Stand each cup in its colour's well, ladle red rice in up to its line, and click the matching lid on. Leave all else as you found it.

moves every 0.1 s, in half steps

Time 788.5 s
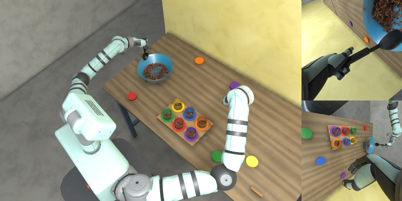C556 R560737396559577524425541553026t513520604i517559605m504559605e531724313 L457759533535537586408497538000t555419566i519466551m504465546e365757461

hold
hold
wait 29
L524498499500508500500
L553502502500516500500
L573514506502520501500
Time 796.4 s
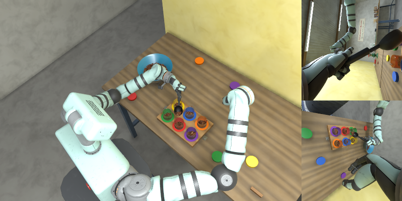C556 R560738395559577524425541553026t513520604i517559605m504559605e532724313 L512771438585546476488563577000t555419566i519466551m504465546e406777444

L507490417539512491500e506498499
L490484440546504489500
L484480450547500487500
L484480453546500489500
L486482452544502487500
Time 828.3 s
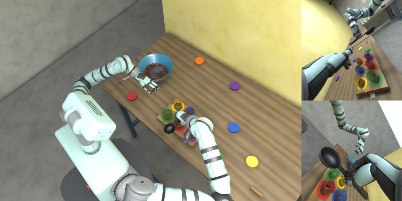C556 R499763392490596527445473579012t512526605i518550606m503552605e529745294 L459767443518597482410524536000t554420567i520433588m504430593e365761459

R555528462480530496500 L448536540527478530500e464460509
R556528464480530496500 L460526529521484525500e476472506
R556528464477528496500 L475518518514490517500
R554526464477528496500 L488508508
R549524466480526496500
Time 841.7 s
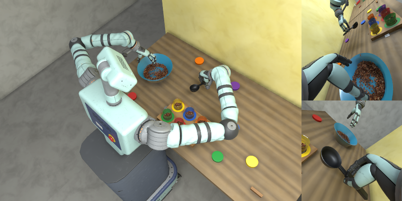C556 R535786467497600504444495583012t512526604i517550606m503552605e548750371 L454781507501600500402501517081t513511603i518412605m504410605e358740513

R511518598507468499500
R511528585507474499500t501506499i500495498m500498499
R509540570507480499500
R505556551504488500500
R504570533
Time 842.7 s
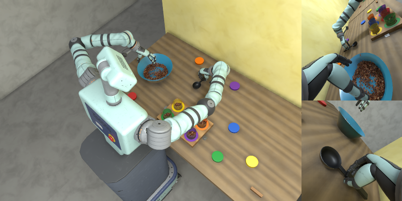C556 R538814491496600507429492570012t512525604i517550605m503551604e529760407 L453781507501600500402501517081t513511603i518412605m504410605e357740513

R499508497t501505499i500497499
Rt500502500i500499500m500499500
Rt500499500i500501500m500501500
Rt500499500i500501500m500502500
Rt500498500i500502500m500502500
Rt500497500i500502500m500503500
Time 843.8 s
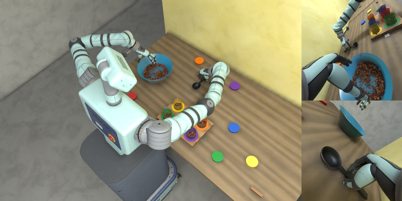C556 R538814491496600508429492570021t512522605i518556605m503556605e528761408 L453781507501600500402501517081t513511603i518412605m504410605e357740513

R500484496i500501500m500501501
R498466495
R500442491
R504422486
R507412477500502500500
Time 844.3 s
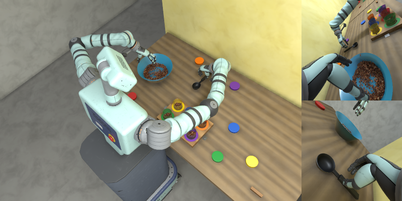C556 R538803490496600508429492570022t512522605i518557605m503557606e533758404 L453781507501600500402501517081t513511603i518412605m504410605e357740513

R510412465500506500500e541464460
R519430445500512500500
R528448427497518501500
R534464414496524503500
R536474406496528503500
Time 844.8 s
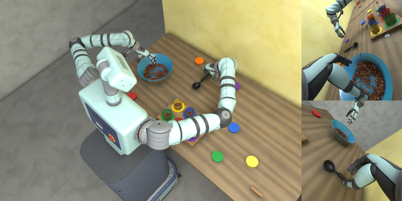C556 R544787474498600507440493579022t512522605i518557605m503557606e545751384 L453781507501600500402501517081t513511603i518412605m504410605e357740513

R537478403497528501500
R538478401496528500500
R537478403496528500500
R537478403497528501500
R537480403496530503500
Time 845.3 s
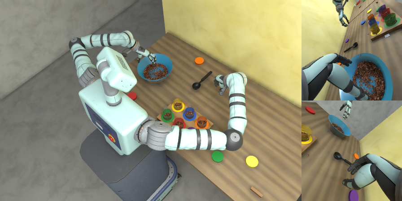C556 R554781448500600505463496593022t512522605i518557605m503557606e549746354 L453781507501600500402501517081t513511603i518412605m504410605e357740513

R539480403495530502500
R539478403496528500500
R536476404496528500500
R534478410496528500500
R530480417497526501500
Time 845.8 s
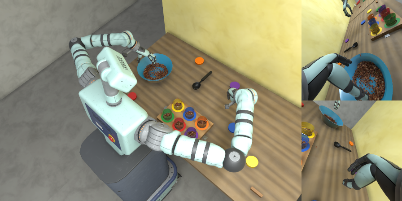C556 R565776422500600501490499599022t512522605i518557605m503557606e544734330 L454781507501600500402501517081t513511603i518412605m504410605e357740513

R524484436497518501500
R515488459497512501500
R507494481498506499500
R501496494
hold
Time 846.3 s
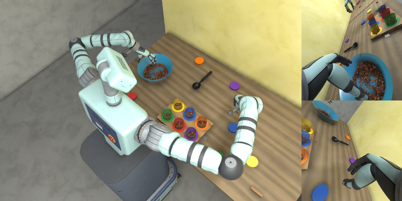C556 R569774412500600500500500600022t512522605i518557605m503557606e540727323 L454781507501600500402501517081t513511603i518412605m504410605e358740513

hold
hold
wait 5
B500499500
B500492500
B501479500
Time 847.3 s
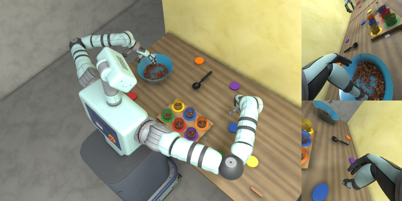C556 R570773411501600499500501600022t512522605i518557605m503557606e541727322 L454782506501600499402501517081t513511603i518412605m504410605e359740512

B501465501
B501454501
B501446501
B502441501
B502440501
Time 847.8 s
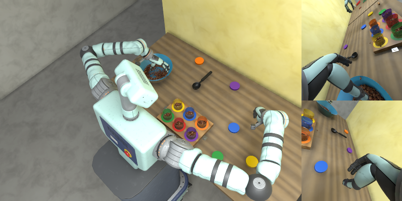C556 R591774391500600500500500600022t512522605i518557605m503557606e559727305 L475781486501600500401501517081t513511603i518412604m504410605e377740494

B502442501
B501447501
B501456501
B501468501
B501481500
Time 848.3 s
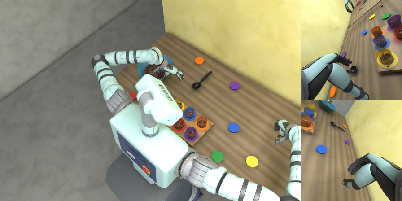C556 R609774375500600500499500600022t512522605i518557605m503557606e579727288 L493781469500600500401500517081t513511603i518412604m504410605e395740476

hold
hold
hold
hold
hold
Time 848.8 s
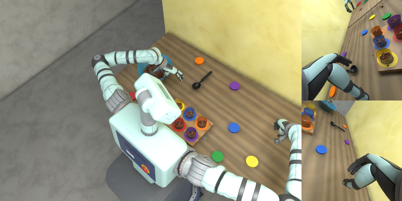C556 R608773376500600500500500600022t512522605i518557605m503557606e580727286 L492781470501600500401501517081t513511603i518412605m504410605e396740475

hold
hold
hold
hold
hold
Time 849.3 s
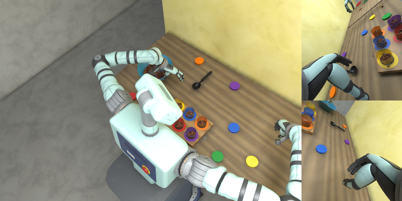C556 R608773376500600500500500600022t512522605i518557605m503557606e580727286 L493781470501600500401501517081t513511603i518412605m504410605e397740475

hold
hold
R499494497 L499494497
Re502506501 Le503504504
Re502510501 Le502508505
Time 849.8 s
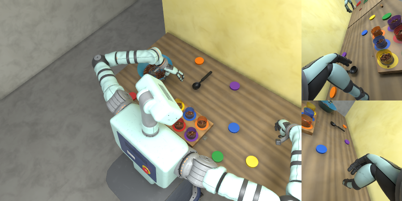C556 R608773375500600500500500600022t512522605i518557605m503557606e580727286 L493781470501600500401501517081t513511603i518412605m504410605e397740475

Re501514503 Le502510505
Re501514503 Le502510505
Re499514502 L498496499e502510505
R496496498e501514503 Le502510505
R498496499e501512503 L496498498e503510504
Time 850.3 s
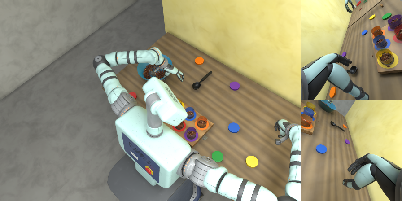C556 R609773376500600500500500600022t512522605i518557605m503557606e580731286 L493781470501600500401501517081t513511603i518412605m504410605e397742476

R499498497e501508503
R496500498
hold
hold
hold
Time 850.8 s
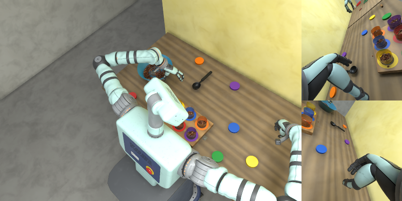C556 R609773376500600500500500600022t512522605i518557605m503557606e579731286 L492781470501600500401501517081t513511603i518412605m504410605e397743476

hold
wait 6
E501500
E515500
E541500
E571501
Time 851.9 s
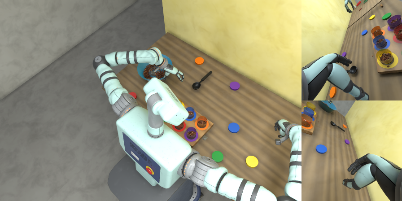C556 R609774376500600500500500600022t512522605i518557605m503557606e579731286 L493781470501600500401501517081t513511603i518412605m504410605e397743476

E587501
E582501
E556500
hold
hold
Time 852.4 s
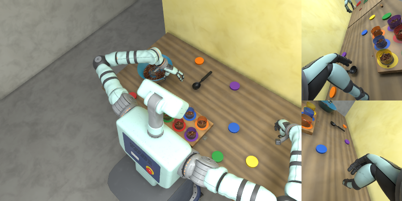C556 R609774376500600500500500600022t512522605i518557605m503557606e580731287 L493781470501600500401501517081t513511603i518412605m504410605e397743476

hold
hold
hold
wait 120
R496498498 L501498502t500498501i500501500m500501500
R487502506500496500500t500495500i500506500m500505500 L507500512500496500500t500493501i500505501m500505500
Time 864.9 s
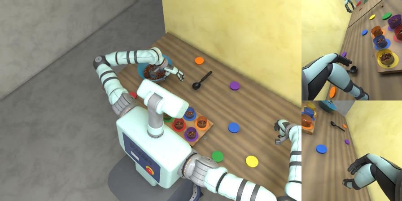C556 R608774376500600500499500600023t512522605i518557605m503557606e579731286 L493781470501600500401501516081t513510603i518414605m504411605e397743477

R474510519500490500500t500489500i500511500m500511500 L517502527500488500500i500505500
R454520535500484500500t501484500i500516500m500515500 L535508549500480500500i500502500m500506500
R434530549500478500500t501482500i500517500m500517500 L549510569500474500500t500492502i500499500m500502501
R425534557500474500500t500484500i500516500m500516500 L556512581500470500500t499500500i500495498m500502500
R422536559501472502500 L559514584503468500500i500497498
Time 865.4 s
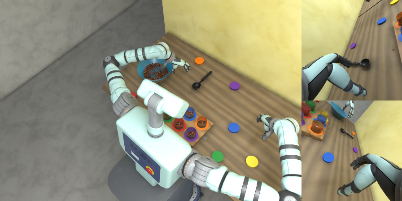C556 R593782388500600499480501598068t513499605i518580606m503580606e585740293 L505785487500600499400500495071t513502605i518419607m504417605e408751482

R420538558501470502500m500505499 L561514584503466500500i500498499
R420536558501472502500 L561512584502466499500
R428542554500476500500 L560512585502466499500
R436548548502480499500 L560512585503466500500i500497498
R451556535503486500500 L560514585504466499500i500497498
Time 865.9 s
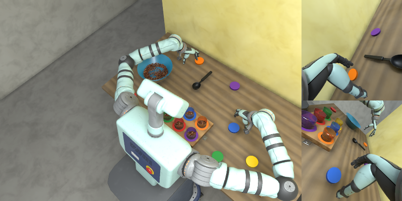C556 R574795403500600500458501591074t512496605i518583606m503582605e591755309 L522789511499600499407499464072t512504604i517421607m504417605e428757485

R467558522501492502500 L560514583504468499500i500497498
R479548512 L556520578502470499500i500497498
R488532505 L550530567502474499500i500497498
R494514499 L536544550504482499500i500496498
L522554533i500496498
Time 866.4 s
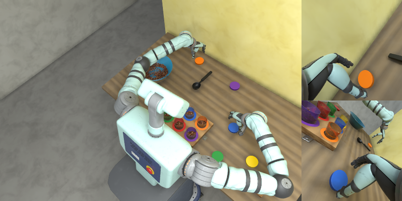C556 R570805405500600500456500590074t512496605i518583606m503582605e590763313 L536799529499600499417499445072t512504604i517421607m504417605e449760484

R499498498 L511546520
L505532509502498499500
L501516502
hold
hold
hold
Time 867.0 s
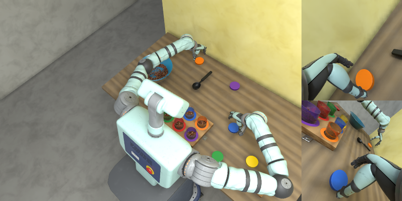C556 R570805405500600500456500590074t512496605i518583606m503582605e590763313 L537805531500600500417500444072t512504604i517421607m504417605e454764482

L497496500
hold
hold
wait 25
R499504498
R497514497
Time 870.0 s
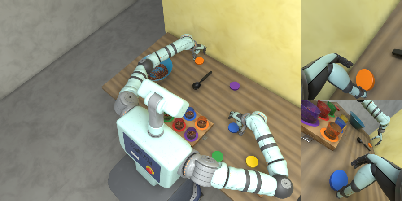C556 R570805405500600500456500590074t512496605i518583606m503582605e590764313 L537805532500600500417500444072t512504604i517421607m504417605e454764482

R496524498
R497532500t500502500i500498500m500497500
R497534500i500499500m500499500
R497530497t500506501i500497501m500497501
R499522498t500499500i500499500m500499500
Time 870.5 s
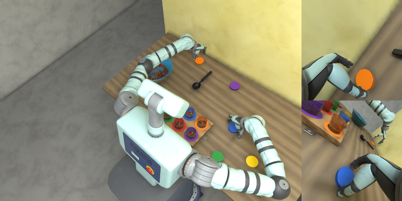C556 R570814405500600500456500590069t512499605i518581606m503581605e589769313 L537805532500600500417500444072t512504604i517421607m504417605e454764482

R497512500t500502500i500498500m500498500
R497504500t500506500i500496500m500497500
Rt500499499i500501499m500501500
Rt500499500i500501500m501500500
Ri500500499m500499500
Rt500503500i500498500
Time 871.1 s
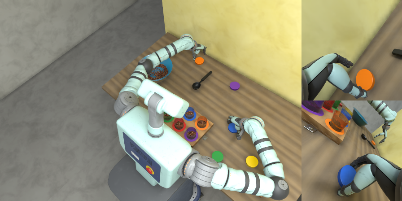C556 R570816405500600500456500590064t512501605i518578605m503578605e589770313 L537805531500600500417500444072t512504604i517421607m504417605e454764482

Rt500500499i500499500m500499500
Rt500501500i500499500m500499500
Rt500504500i500495500m500497500
Rm500495500
Rt500503500i500495500m500495500
Rt500503500i500495500m500495500
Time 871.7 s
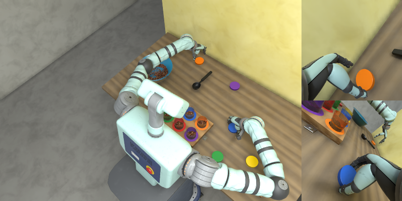C556 R570816405500600500456500590056t512504605i518573605m503573605e589770313 L537805531500600500417500444072t512504604i517421607m504417605e454764482

Rt500498500i500495500m500500499
Rt500503500i500499500m500499500
Rt501508500i500498500m500499500
Rt501510500i500497500m500498500
R499494498i500495500m500497500
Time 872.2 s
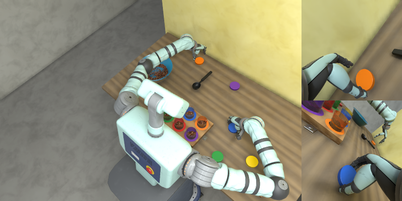C556 R570816405500600500456500590054t513506605i518572605m503573605e589770313 L537805531500600500417500444072t512504604i517421607m504417605e454764482

R496482498t500508500m500496500
R493464501
R487438503
R481418505
R474414509500496500500
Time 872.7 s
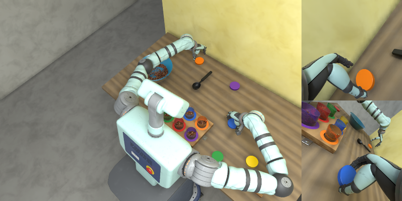C556 R567802406500600500456500590054t513505605i518572605m503572605e591763314 L537805531500600500417500444072t512504604i517421607m504417605e454764482

R462420513500494500500
R442444521500488500500
R425468528500480500500
R410486532500474500500
R404494535501472502500
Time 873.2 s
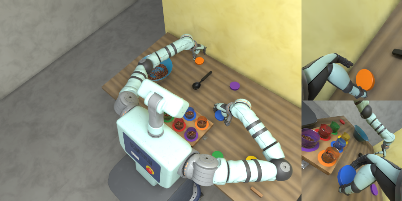C556 R548791414500600500441501581054t513505605i518572605m503572605e593759328 L537805532500600500417500444072t512504604i517421607m504417605e454764482

R401496534501472502500
R401496534500472500500
R403498533500472500500
R404498535501474502500
R412502531501476502500e464520582
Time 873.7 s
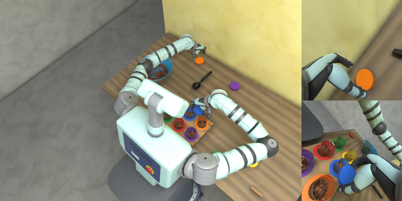C556 R522792424500600499423501563054t513505605i518572605m503572605e587761354 L537805532500600500417500444072t512504604i517421607m504417605e453764482

R425508525501480502500
R449512516501486502500 L499496496
R471512506
R487506500
hold
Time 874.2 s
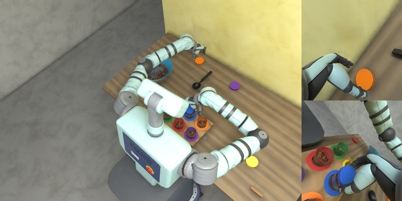C556 R511795427500600499417500557054t513505605i518572605m503572605e581765365 L537805532500600500417500444072t512504604i517421607m504417605e454763482

hold
hold
hold
hold
hold
hold
R500496497500498500500
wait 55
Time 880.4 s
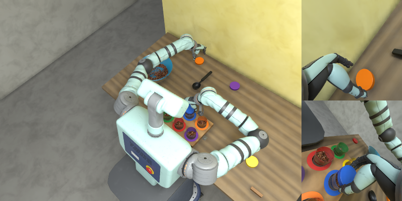C556 R512795427500600500417500556054t513505605i518572605m503572605e581765365 L537805532500600500417500444072t512504604i517421607m504417605e453763482

R498504501488500495500t499508500i499495500m501496499
R495510504477500491500
R495512504478500492500
R498510501485500494500
R500506497
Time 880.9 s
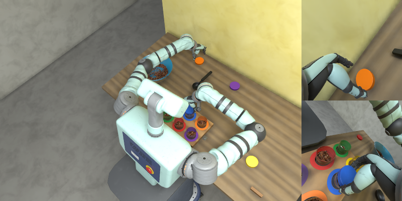C556 R511798428505599485417513555054t512505605i517571605m504572605e578761371 L537805532500600500417500444072t512504604i517421607m504417605e454763482

R499502493499500498500
R501500492
R502498493
R501502494508500504500
R501506494516500507500
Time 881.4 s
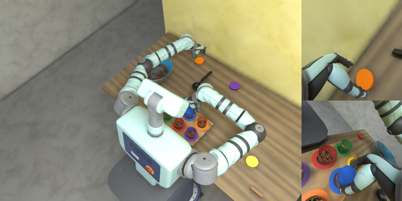C556 R511799427505599486417512555054t512505605i517571605m504572605e579762370 L537805532500600500417500444072t512504604i517421607m504417605e453763482

R502508493522502508500
R502508493522500508500t501507500i500496500m500497500
R501502494514500504500t500502500i500499500m500499500
Rt500499500i500501500m500501500
R499498498t500499500i500501500m500501500
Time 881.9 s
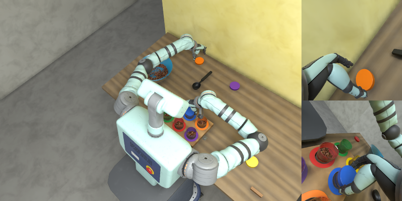C556 R512800427500600500417500556056t512504605i518572605m504573605e581769363 L537805531500600500417500444072t512504604i517421607m504417605e453763482

Rt500498500i500502500m500502500
Rt500498500i500503500m500503500
Rt500495500i500506500m500506500
Rt500496500
Rt501498500
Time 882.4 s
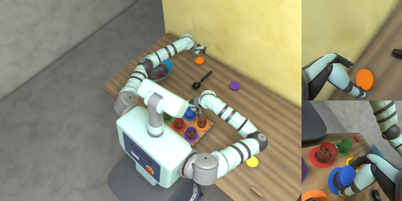C556 R512801427500600500417500556066t512499605i518578605m504578605e581769363 L537805532500600500417500444072t512504604i517421607m504417605e454763482

hold
R499496498t501500500i500501500
R499490498
R500482497t500497500i500504500m500503500
R502476493i500503500
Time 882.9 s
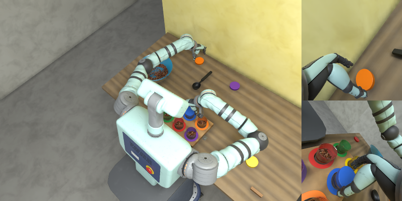C556 R512798427500600500417500556071t513498605i518582605m504581605e581768364 L537805532500600500417500444072t512504604i517421607m504417605e454763482

R504470486498498501500
R515468467497496503500
R526470447494494502500
R537480425493490504500e530492436
R544490409489488506500e531500418
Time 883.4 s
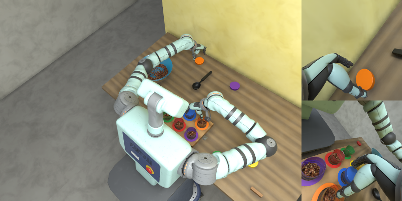C556 R518792414498600496414500551073t512496605i518582605m504582605e587763355 L537805532500600500417500444072t512504604i517421607m504417605e454763482

R548496404489488506500e529496409
R549498405488486505500e523490406
R549498405488486505500e517488404
R546498405487486506500
R545500404487486506500
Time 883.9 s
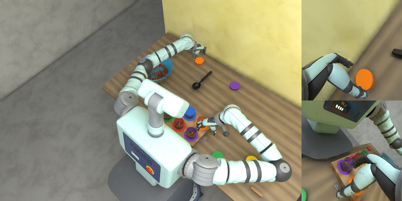C556 R531792388494599485409500540073t512496605i518582605m504582605e592760328 L537805531500600500417500444072t512504604i517421607m504417605e453764482

R546500405488488505500
R543508413488488505500
R539520424490490503500
R528538443493494501500
R518552462496496501500
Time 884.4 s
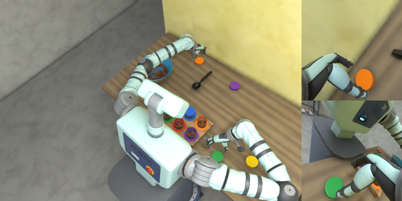C556 R541799368492597478406500533073t512496605i518582605m504582605e590754305 L537805531500600500417500444072t512504604i517421607m504417605e454764482

R509546477
R504532486
R501514494
R499502498
R499498498
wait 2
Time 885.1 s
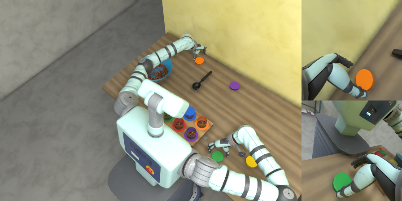C556 R543805366492597477405500532073t512496605i518582605m504582605e588757301 L537805531500600500417500444072t512504604i517421607m504417605e454764482

hold
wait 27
R499504498
R499514498
R496526498
R496534498t500502500i500497500m500497500
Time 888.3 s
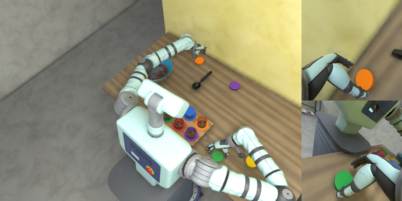C556 R542809366492597477405500532073t512496605i518582605m504582605e588760301 L537805531500600500417500444072t512504604i517421607m504417605e454764482

R499534498t500503500i500498500m500499500
R499530498t500507501i500496501m500497500
R499520498t500501500i500499500m500499500
R499510498t500503500i500497500m500498500
R497504500t500498499i500501499m499500500
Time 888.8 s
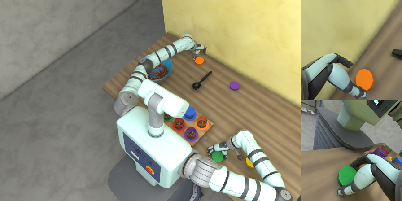C556 R542816366492597477405500532065t513501605i518578606m504579605e587764301 L537805531500600500417500444072t512504604i517421607m504417605e454764482

hold
R499498498
Rt500501500i500499500m500499500
hold
Rt500504500i500496500m500497500
Rt500506500i500494500m500495500
Ri500494500m500494500
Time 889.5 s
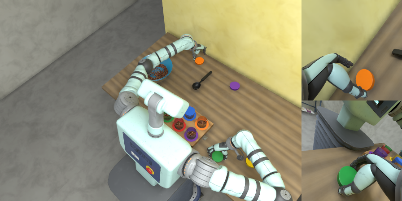C556 R542816366492597477405500532059t513504604i518574605m504576605e587765301 L537805531500600500417500444072t512504604i517421607m504417605e454764482

Rt500505500i500494500m500495500
Rt500505500i500494500m500495500
Rt500501500i500499500m500495500
Rm500499500
Rt500505500i500497500
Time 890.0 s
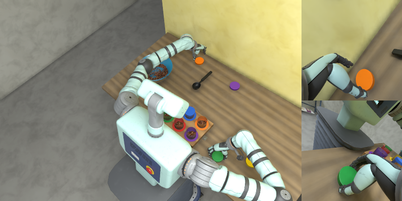C556 R542816366492597477405500532055t513504604i518572605m504573605e587765301 L537805531500600500417500444072t512504604i517421607m504417605e454764482

Rt500510500i500494500m500499500
Rt500510500
R497496500t501510500i500493500m500497500
R496482501
R494464502
